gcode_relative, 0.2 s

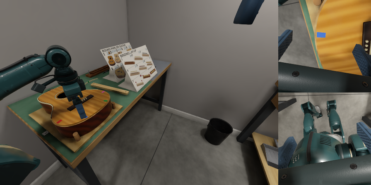R 272 -93 467, 0 0 -100, 0 -100 0, 110. L 359 371 157, -1 -1 -100, 57 82 -1, 110. Base. Camera 113 28 458, 79 26 -56, 31 -95 0

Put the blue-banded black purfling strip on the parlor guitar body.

M100 (base) -19.8 34.2 -2.7
